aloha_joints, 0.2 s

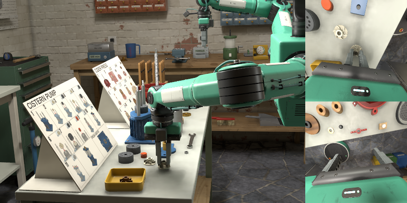R joints 6 115 9 100 -62 100 -167, 432 -545 322, 0 0 -100, 0 -100 0, 110. L joints 104 61 -114 116 -90 77 -36, 509 319 33, 1 1 -100, -100 -1 -1, 18. Torso joints 577. Base. Camera 294 1576 521, 19 -96 -23, -98 -18 -4
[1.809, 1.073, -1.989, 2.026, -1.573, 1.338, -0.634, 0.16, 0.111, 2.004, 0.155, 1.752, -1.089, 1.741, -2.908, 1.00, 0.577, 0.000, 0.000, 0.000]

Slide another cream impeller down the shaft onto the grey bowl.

[1.849, 1.041, -1.951, 2.020, -1.517, 1.391, -0.616, 0.00, 0.111, 2.004, 0.155, 1.752, -1.089, 1.741, -2.909, 1.00, 0.577, 0.000, 0.000, 0.000]
